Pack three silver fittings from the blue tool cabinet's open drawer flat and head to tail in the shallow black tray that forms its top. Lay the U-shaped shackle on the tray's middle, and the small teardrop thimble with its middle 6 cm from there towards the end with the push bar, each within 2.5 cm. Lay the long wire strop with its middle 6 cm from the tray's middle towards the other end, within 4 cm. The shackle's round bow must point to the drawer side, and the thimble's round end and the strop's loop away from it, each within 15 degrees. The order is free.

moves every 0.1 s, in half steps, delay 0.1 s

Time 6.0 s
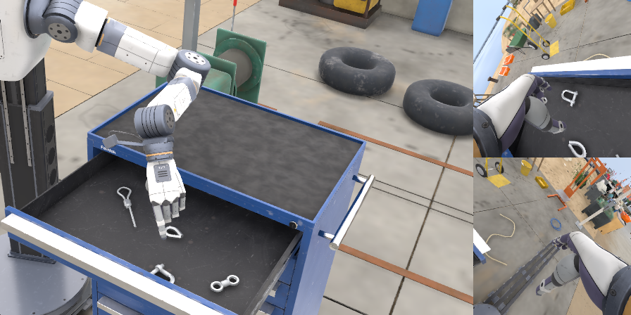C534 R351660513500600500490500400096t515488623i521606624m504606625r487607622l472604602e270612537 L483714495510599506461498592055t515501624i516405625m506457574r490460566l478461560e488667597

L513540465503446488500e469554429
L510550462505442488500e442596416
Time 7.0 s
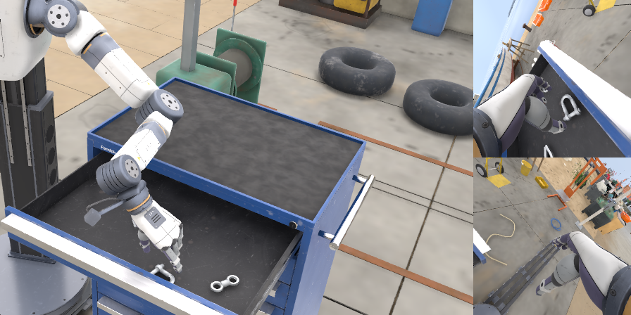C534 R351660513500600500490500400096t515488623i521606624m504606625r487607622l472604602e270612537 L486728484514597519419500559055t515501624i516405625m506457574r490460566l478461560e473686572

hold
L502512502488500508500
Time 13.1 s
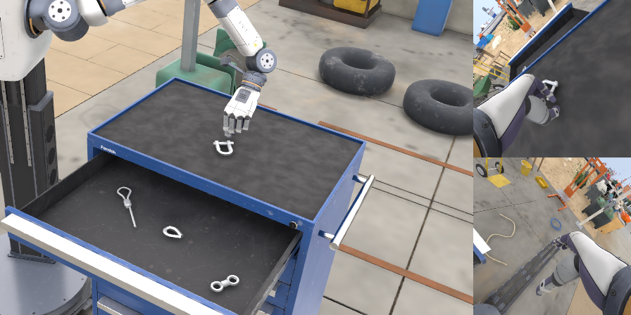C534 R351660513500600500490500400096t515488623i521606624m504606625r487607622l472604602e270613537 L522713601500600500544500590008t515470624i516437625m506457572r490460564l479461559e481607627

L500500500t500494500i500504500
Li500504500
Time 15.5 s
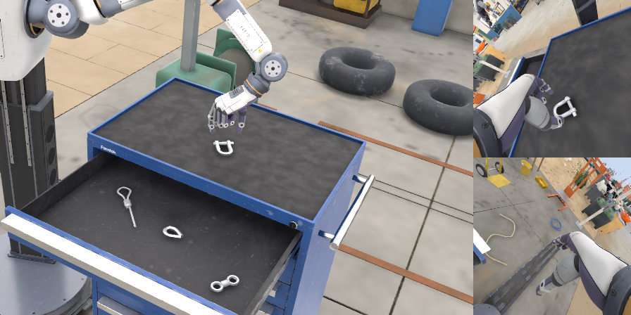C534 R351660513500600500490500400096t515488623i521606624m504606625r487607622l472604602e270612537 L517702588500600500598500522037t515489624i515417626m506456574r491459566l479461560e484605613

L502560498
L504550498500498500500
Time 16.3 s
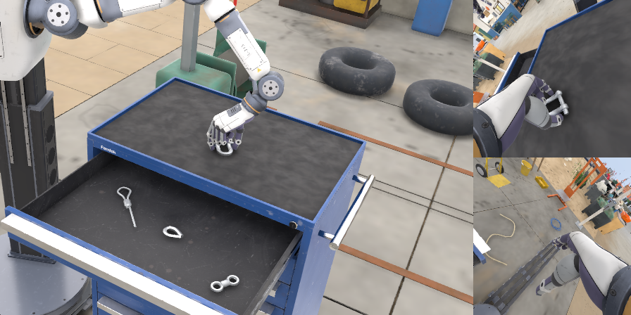C534 R351660513500600500490500400096t515488623i521606624m504606625r487607622l472604602e270612537 L517715587500600500597500523030t515484624i515420626m506456574r491459566l479461560e487613610

Lt500497500
Lt500496500i500506500
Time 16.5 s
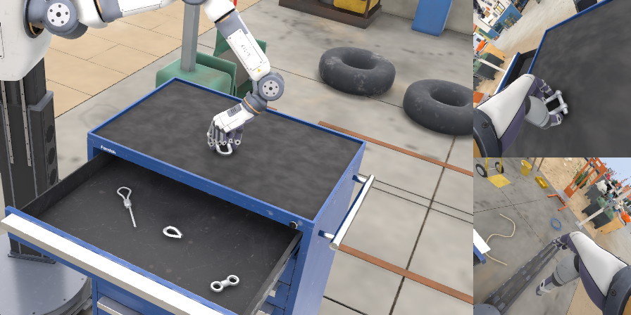C534 R351660513500600500490500400096t515488623i521606624m504606625r487607622l472604602e270613537 L517715587500600500597500523027t515482625i515422626m506456574r491459566l479461560e487613610

Lt500496500i500506500
Lt500501500i500507500
Lt500493499i501509499l500500499
L502490500500502500500t501485497i502517497m500500497r499500497l500500497
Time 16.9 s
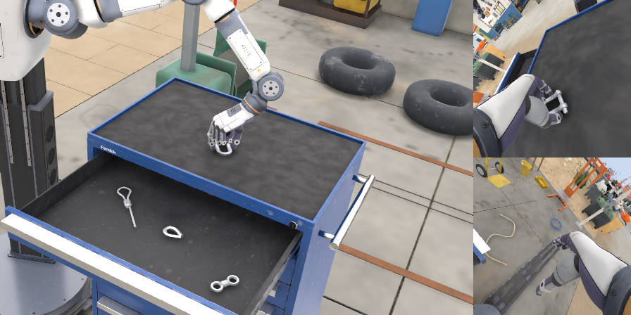C534 R351660513500600500490500400096t515488623i521606624m504606625r487607622l472604602e270613537 L517715588500600500597500523026t515481625i515424626m506456574r491459566l479461560e487613610

L502466502t502477494i503522494l501500497
L507446514500520500500m500500497
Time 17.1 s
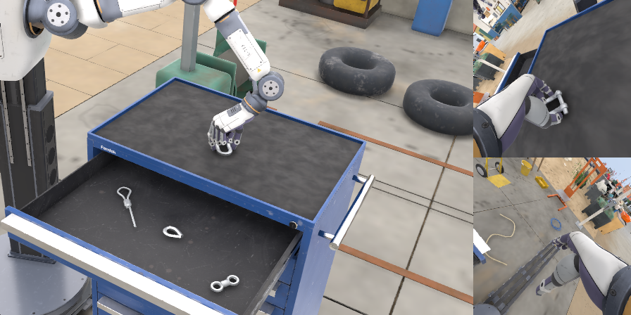C534 R351660513500600500490500400096t515488623i521606624m504606625r487607622l472604602e270613537 L517714587500600500598500522024t515480624i515425626m506456572r490459564l479461558e487611611

L514442535500548498500t502476494i503523494m500500497r500500497l501499498
L520460551500570500500m500500497l501500498
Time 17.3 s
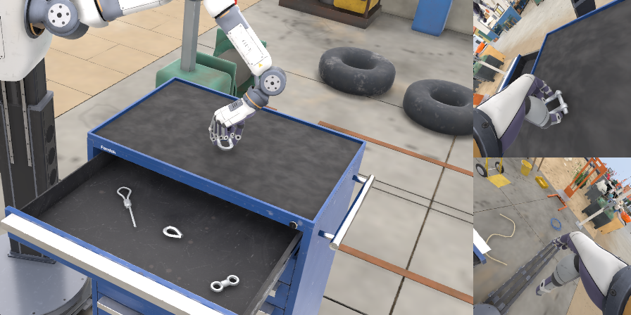C534 R352660513500600500490500400096t515488623i521606624m504606625r487607622l472604602e270613537 L518708589500600500599500513023t515480624i515426625m506456571r490460563l479461557e486608611

L527484561500578500500m500500497r500500497l500500498
L526516555502570500500m500500497r500500497l500500498
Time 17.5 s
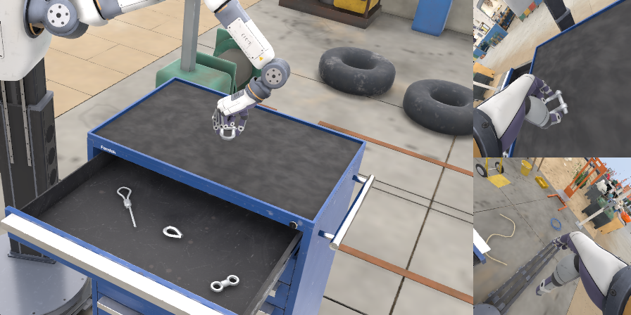C534 R351660513500600500490500400096t515488623i521606624m504606625r487607622l472604602e270612537 L520704595500600499599500487024t515480624i516426626m506456569r490460561l479460555e485608611

L522542543502552500500
L513552525500530500500m500500497r500499497l500499498
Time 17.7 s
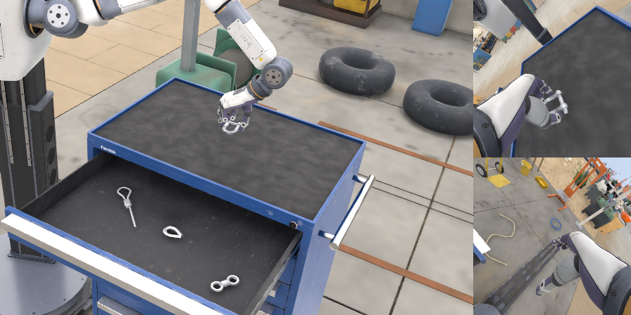C534 R351660513500600500490500400096t515488623i521606624m504606625r487607622l472604602e270613537 L523707601500600500593500464024t515480624i516426626m506456567r490460560l479460554e486610609

L505544512500514500500
L500528502
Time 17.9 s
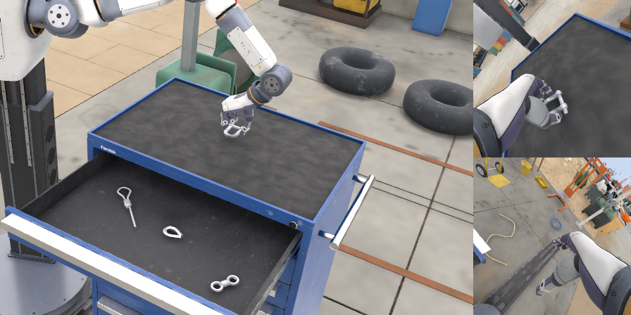C534 R352660513500600500490500400096t515488623i521606624m504606625r487607622l472604602e270613537 L524712603500600499590500456024t515480624i516426626m506456565r490459558l478460553e488613608

Lm500499498r500499498l500499498
L500502500
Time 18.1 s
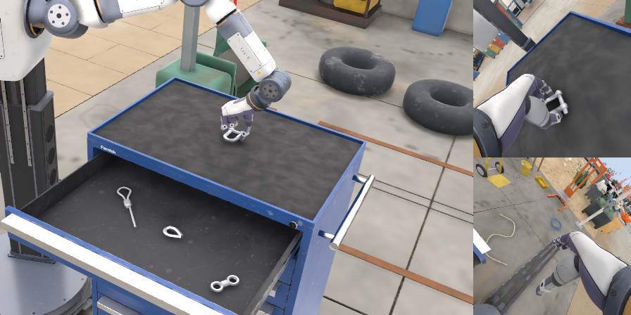C534 R351660513500600500490500400096t515488623i521606624m504606625r487607622l472604602e270613537 L524715603500600500589500455024t515480624i516426626m506456564r490459557l478459553e488614608

hold
Lr500498499
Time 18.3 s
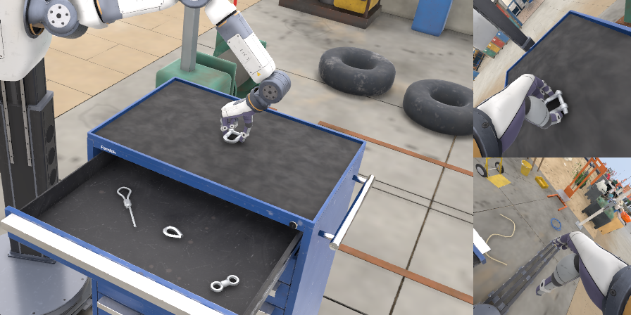C534 R351660513500600500490500400096t515488623i521606624m504606625r487607622l472604602e270613537 L524715603500600500590500456024t515480624i516426626m506455563r490458556l478459551e488614608

L500500500t502482496i501517496r500499500
L500502500t500494499i500506499
L500504500t500501500i500499500r500501500
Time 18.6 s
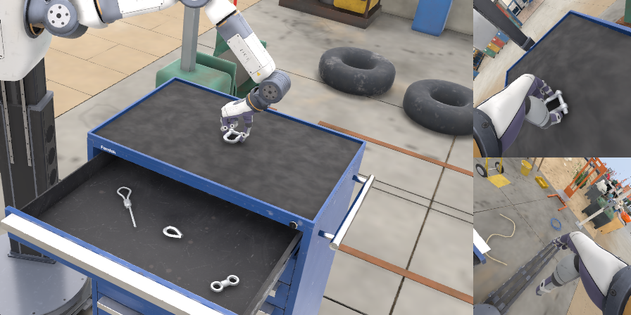C534 R351660513500600500490500400096t515488623i521606624m504606625r487607622l472604602e270613537 L524715603500600500590500456024t515480624i515425625m506455563r490457556l478459551e488614608

Lt500503500i501497500r500501500
L498498500t500505500i501496500
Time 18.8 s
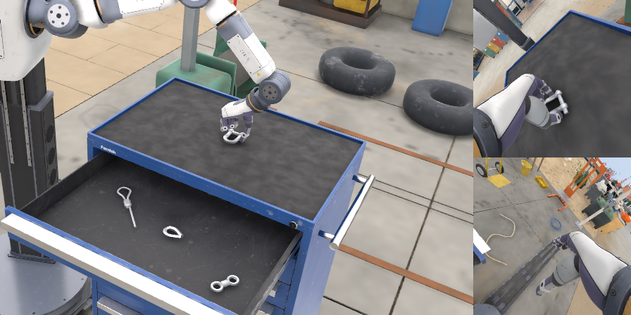C534 R351660513500600500490500400096t515488623i521606624m504606625r487607622l472604602e270613537 L524715603500600500590500456026t515481624i515424625m506455563r490458556l478459551e488614608

L494476496e495486514
L486456489500496500500t500499500i499501500m500501511r500502510l501502509
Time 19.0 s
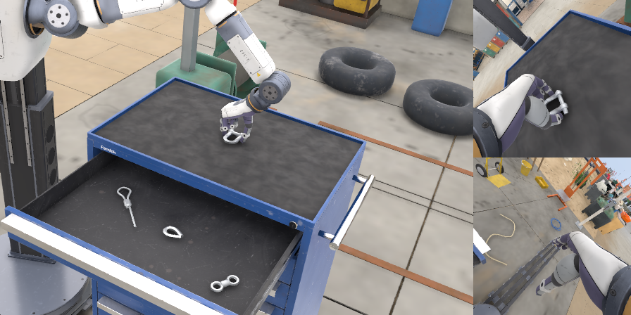C534 R351660513500600500490500400096t515488623i521606624m504606625r487607622l472604602e270613537 L523715603500600500590500456030t515484624i516422625m506455563r490458556l478459551e488613609

L452448462500488500500t500489499i499509499m500501510r500502509l501502508
L417458435500478500500t500496500i499504500m500501510r500501509l501502507
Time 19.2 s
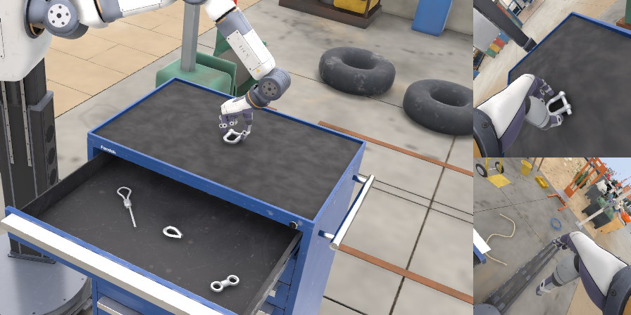C534 R352660513500600500490500400096t515488623i521606624m504606625r487607622l472604602e270613537 L522710601500600500590500457029t515484624i516422625m506457568r491460561l479460555e486608611

L394472416500470500500t500494499i500505499m500500503r500500503
L390484413500464500500t500502500i500499500l500500501
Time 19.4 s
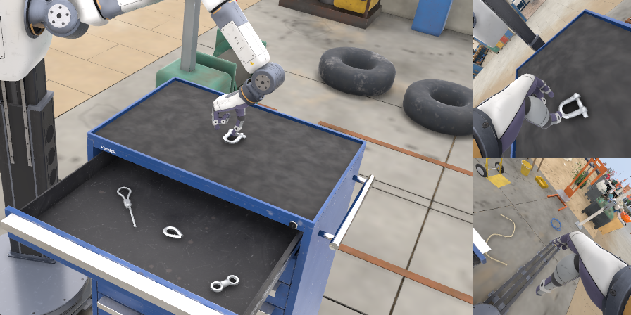C534 R351660513500600500490500400096t515488623i521606624m504606625r487607622l472604602e270613537 L512706594501600500594500465021t515478624i515427625m506457574r490460565l479461559e483603612

L390494411500458502500
L388496411498456502500
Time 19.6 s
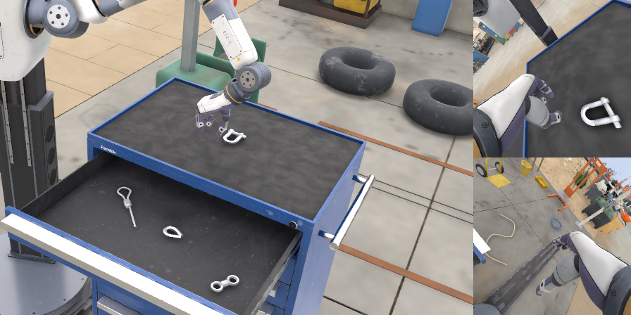C534 R351660513500600500490500400096t515488623i521606624m504606625r487607622l472604602e270613537 L501704585501600500597499477021t515478624i515427625m506457574r491460566l479461559e481599612

L388498411498456502500
L388500411498456500500
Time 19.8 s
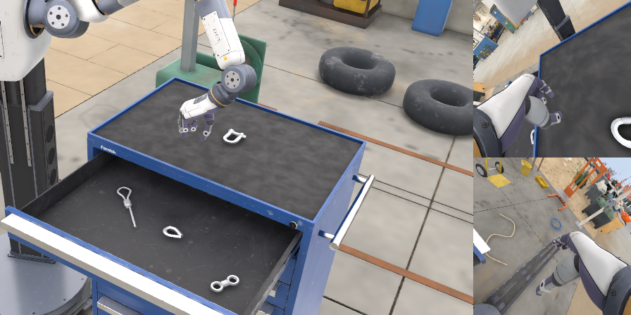C534 R351660513500600500490500400096t515488623i521606624m504606625r487607622l472604602e270613537 L490704576500600500600500493023t515479624i515426625m506457574r491460566l479461560e479597612

L386500411500456502500
L388502411500458502500
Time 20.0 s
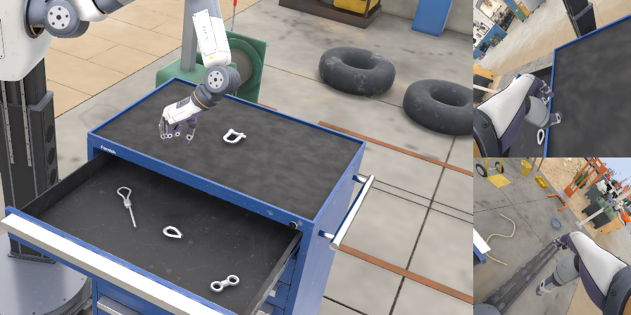C534 R351660513500600500490500400096t515488623i521606624m504606625r487607622l472604602e270613537 L479704567501600500600499508023t515479624i515426625m506457574r491460566l479461560e479595611

L392512412498462502500
L403532420498470500500
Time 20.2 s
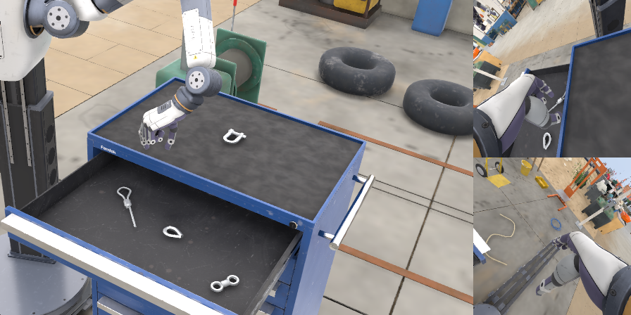C534 R351660513500600500490500400096t515488623i521606624m504606625r487607622l472604602e270613537 L467704558500600501598500521023t515479624i515426625m506457574r491460566l479461560e479595608

L436574449498480500500
L475610479
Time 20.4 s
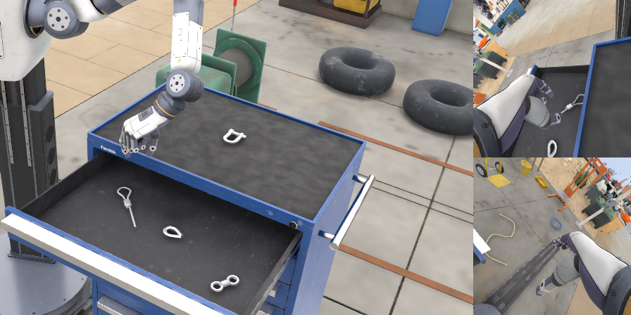C534 R351660513500600500490500400096t515488623i521606624m504606625r487607622l472604602e270613537 L458708550500600501595499530023t515479624i515426625m506457574r491460566l479461560e481598603

L498612496
L504582500
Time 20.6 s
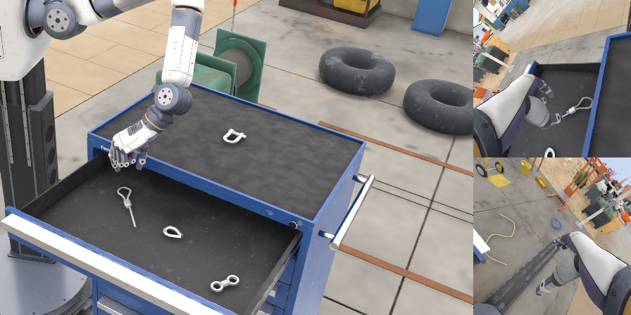C534 R351660513500600500490500400096t515488623i521606624m504606625r487607622l472604602e270613537 L456720549500600501595500533023t515479624i515426625m506457574r491460566l479461560e486608599

L500542500
L498514500
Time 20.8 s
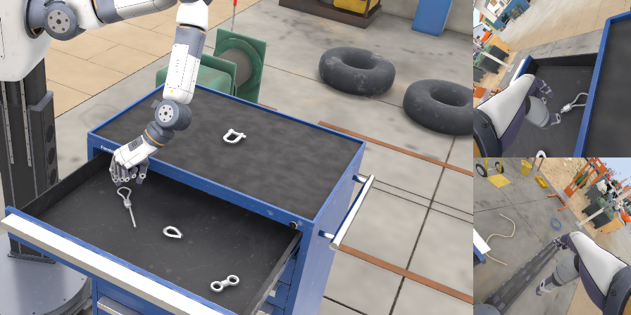C534 R352660513500600500490500400096t515488623i521606624m504606625r487607622l472604602e270613537 L457728549500600500595500533023t515479624i515426625m506457574r491460566l479461560e487612598

L498500500
hold
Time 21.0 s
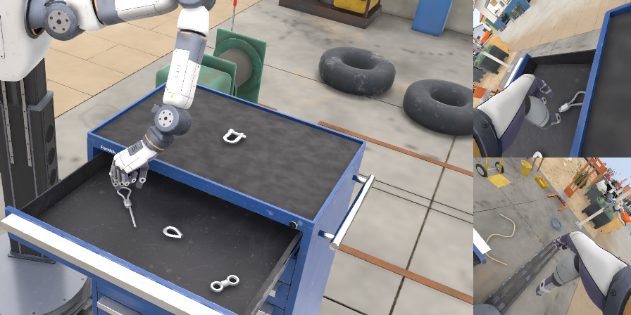C534 R351660513500600500490500400096t515488623i521606624m504606625r487607622l472604602e270613537 L457728549500600500595500533023t515479624i515426625m506457574r491460566l479461560e487612598

hold
L502526500
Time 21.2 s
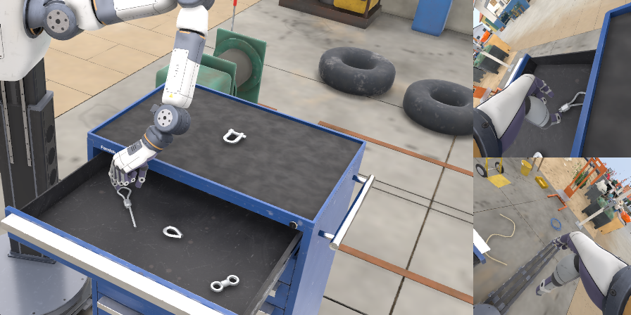C534 R351660513500600500490500400096t515488623i521606624m504606625r487607622l472604602e270613537 L457728549500600500595500533023t515479624i515426625m506457574r491460566l479461560e487612598

L500548500
L498556502
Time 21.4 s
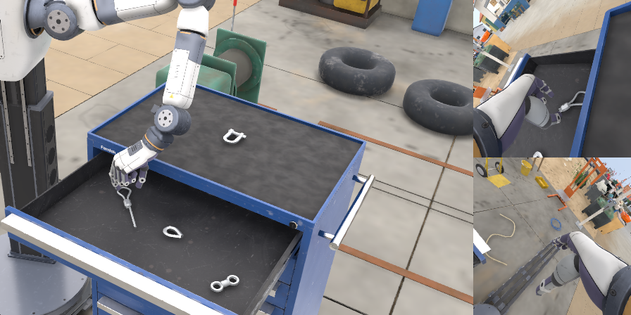C534 R351660513500600500490500400096t515488623i521606624m504606625r487607622l472604602e270613537 L457731549500600500594500533023t515479624i515426625m506457574r491460566l479461560e489616596

L500546500
L500536500
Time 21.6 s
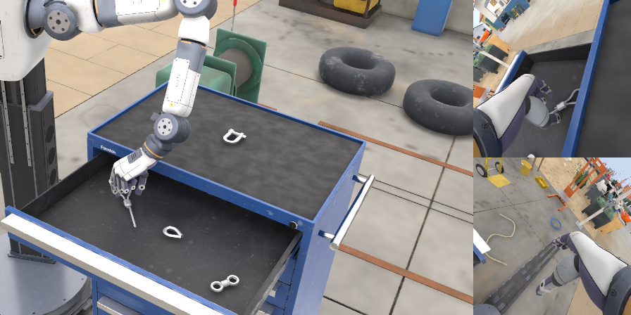C534 R351660513500600500490500400096t515488623i521606624m504606625r487607622l472604602e270613537 L457737549500600500595500533023t515479624i515426625m506457574r491460566l479461560e490621595

L500524500t500496500i500504500
L500516500
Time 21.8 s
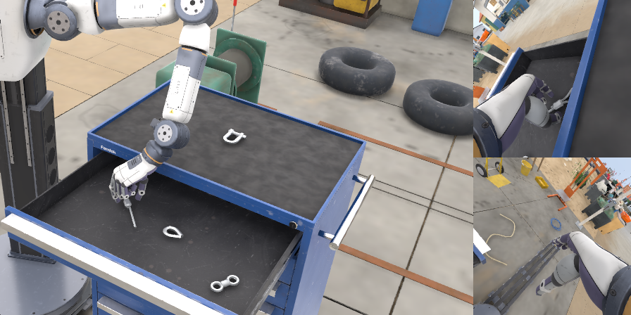C534 R351660513500600500490500400096t515488623i521606624m504606625r487607622l472604602e270613537 L457740549500600500595500533023t515479624i515426625m506457574r491460566l479461560e490623595

L500510500
Lt500497500i500504500
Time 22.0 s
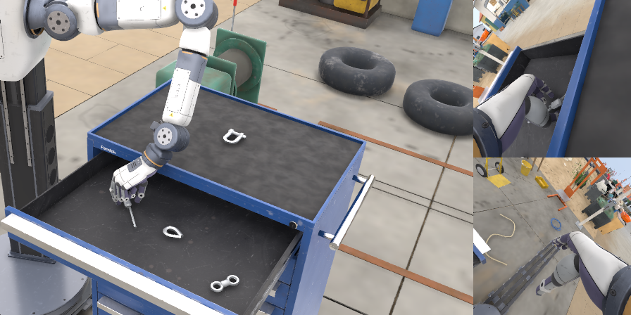C534 R351660513500600500490500400096t515488623i521606624m504606625r487607622l472604602e270613537 L457741549500600500594500533018t515476624i515429625m506457574r491460566l479461560e490624594

hold
Lt500497500i500504500
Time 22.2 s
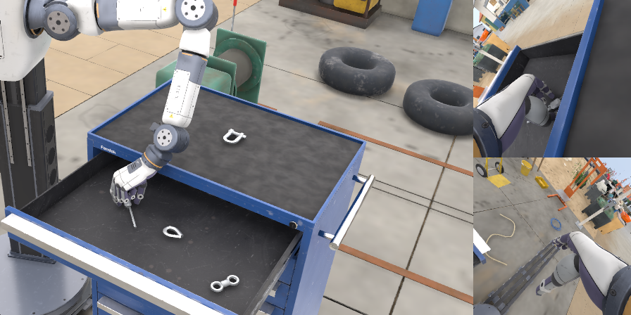C534 R351660513500600500490500400096t515488623i521606624m504606625r487607622l472604602e270613537 L457742549500600500595500533016t515475624i515431625m506457574r491460566l479461560e490624594

Lt500497500i500504500
hold
Lt500501500i499500500
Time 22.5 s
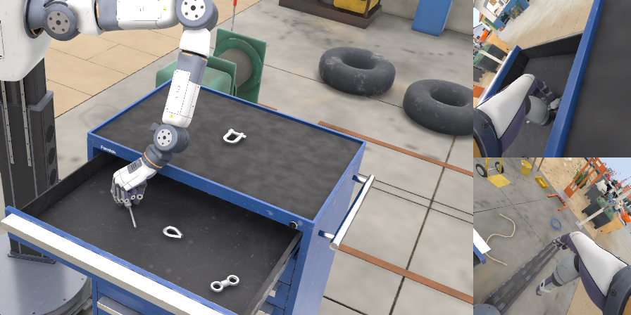C534 R351660513500600500490500400096t515488623i521606624m504606625r487607622l472604602e270613537 L457742549500600500595500533013t515473624i515433625m506457574r491460566l479461560e490624594

Lt500493498i501507498m500500499r500499499l500500499
L500488500t501485496i502514496m500500497r500500497l500500497
L500464500t501489497i502510497l501500497
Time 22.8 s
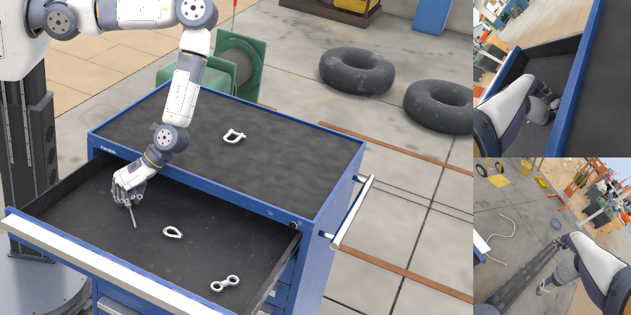C534 R351660513500600500490500400096t515488623i521606624m504606625r487607622l472604602e270613537 L457742549500600500595500533012t515473624i515434625m506457573r491460565l479461559e490624595

L500430500t501489498i501510498m500500497r500500497e487442521
L500398500i501511497m500500497r500500497l501499498
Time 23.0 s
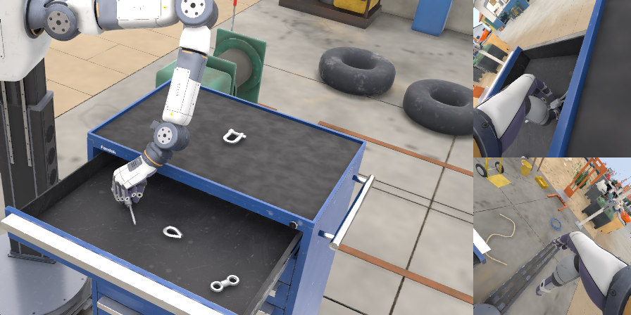C534 R352660513500600500490500400096t515488623i521606624m504606625r487607622l472604602e270613537 L457737549500600500595500533011t515472624i516435625m507457571r491460563l479461557e489618596

L498378500t501487497i501513496m500500497l500500498
L498370500t501485496i502515495m500500497r499500497l500500498
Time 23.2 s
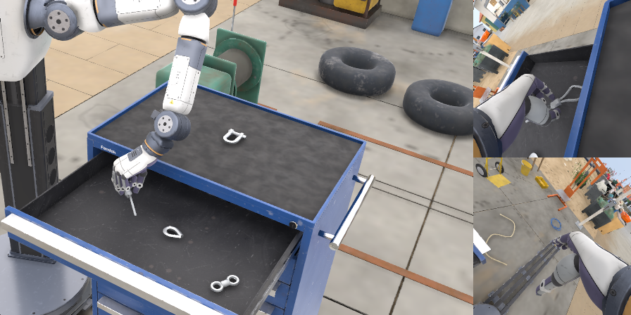C534 R351660513500600500490500400096t515488623i521606624m504606625r487607622l472604602e270613537 L457726549500600500594500533011t515472624i515435625m507457569r491460562l479460556e486608600

L513388517t502483495i503517495m500500497r499500497l500500498
L540416546t502481494i503519494m500500497l500499498
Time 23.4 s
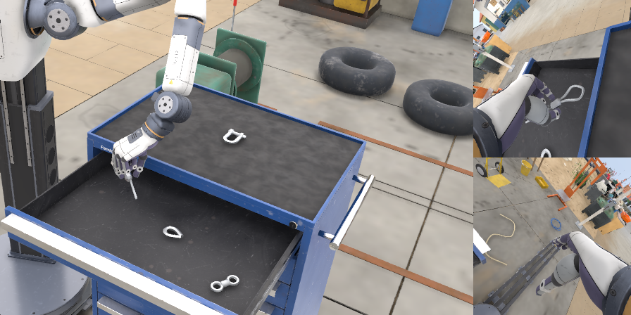C534 R351660513500600500490500400096t515488623i521606624m504606625r487607622l472604602e270613537 L457713549501600500595500533011t515472624i515435625m507457568r490460560l479461555e481598604

L565452575500508502500m500500497r500499497l500499498
L580480593500520502500t502479493i503520493m500500497l500499498
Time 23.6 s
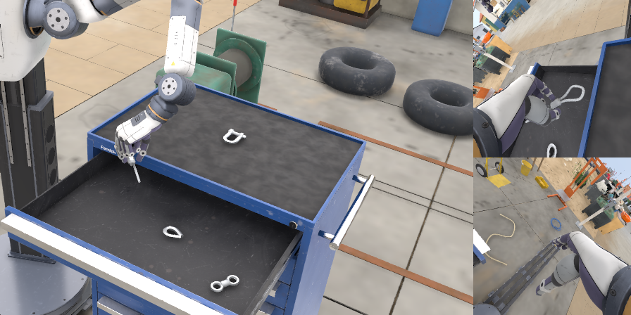C534 R351660512500600500490500400096t515488623i521606624m504606625r487607622l472604602e270613537 L461705555501600500595500532011t515472624i515435625m507457566r490460559l479460553e477593611

L584498601500532502500m500499498
L586504600502542500500
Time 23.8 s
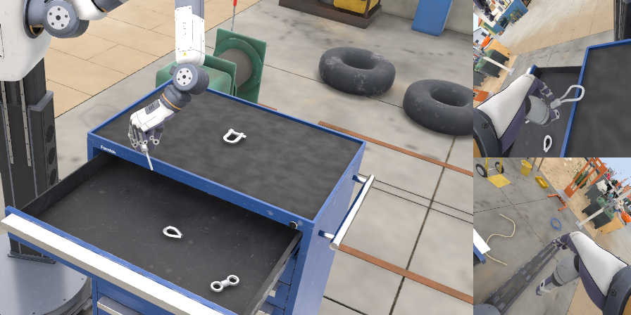C534 R351660513500600500490500400096t515488623i521606624m504606625r487607622l472604602e270613537 L469704565500600499597501524010t515471624i515435625m507457564r490459557l478459552e477593615

L586504598502548498500t502480494m500499499r500498499l500499499
L586502598502550498500e507512514
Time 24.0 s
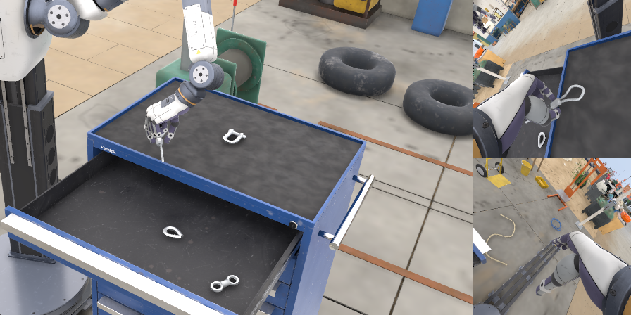C534 R352660513500600500490500400096t515488623i521606624m504606625r487607622l472604602e270613537 L478704575500600499600501510011t515471624i515435625m507456563r490459557l478459552e477593616

L586504602502550500500
L586508602502550500500
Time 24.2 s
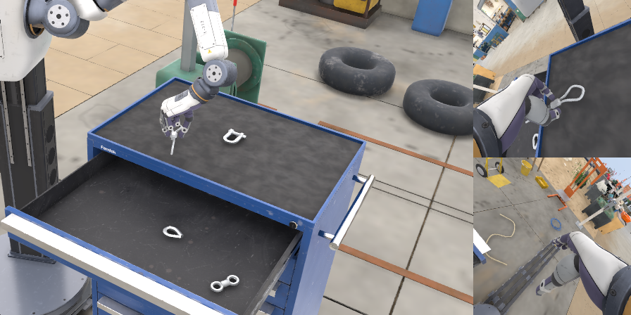C534 R351660512500600500490500400096t515488623i521606624m504606625r487607622l472604602e270612537 L486704585500600499600500492011t515471624i515435625m507455563r490458556l478458551e477595618

L586512602502548500500
L584518599502544498500
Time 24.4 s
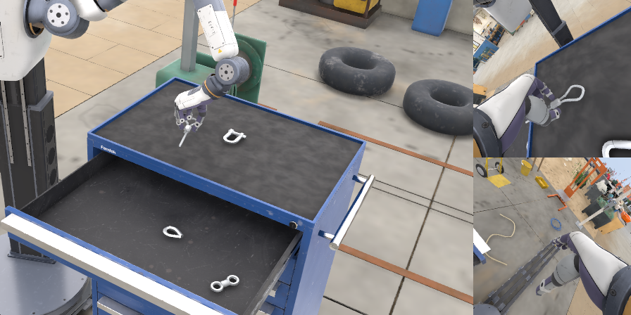C534 R351660513500600500490500400096t515488623i521606624m504606625r487607622l472604602e270613537 L495705595499600499597500476011t515471624i515435625m507455563r490458556l478458551e478597619

L574526585502534498500
L555536564502522498500
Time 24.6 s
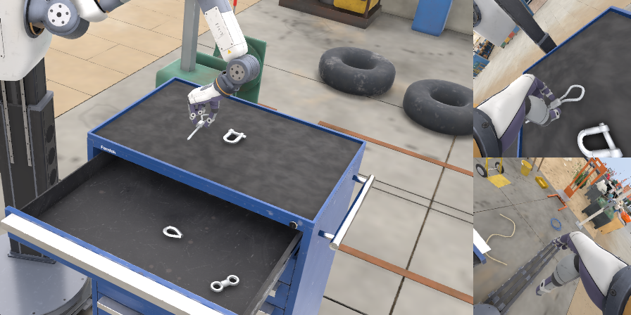C534 R351660513500600500490500400096t515488623i521606624m504606625r487607622l472604602e270613537 L503707605500600499593500462011t515471624i515435625m507455563r490458556l478458551e480599619

L534540539502512500500
L515538515
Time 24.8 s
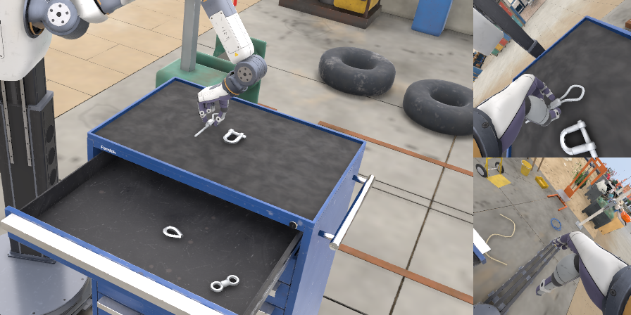C534 R351660513500600500490500400096t515488623i521606624m504606625r487607622l472604602e270613537 L508710611500600499590500457011t515471624i515435625m507455563r490458556l478458551e482603618

L504526504
hold
